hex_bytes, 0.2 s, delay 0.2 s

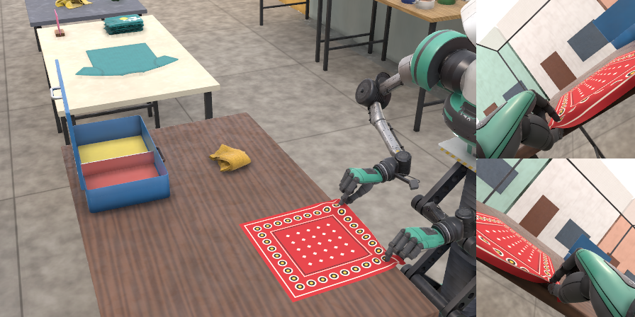R 295 939 1368, -63 74 -23, -69 -67 -28, 0, tips 14 40 125, 16 52 126, 6 45 63, -10 43 56, -22 42 51. L 383 959 1126, -65 72 -25, 66 69 28, 1, tips 15 -37 123, 16 -62 125, 7 -44 67, -10 -41 60, -21 -40 55. Base. Camera 960, -1 50 87, 100 2 0

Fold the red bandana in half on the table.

800800800800800800FFF8008008008008008008008008008008008008008008008027E57CC7DD7FC801FFF800800800800800800800800800800800800800800800800800800
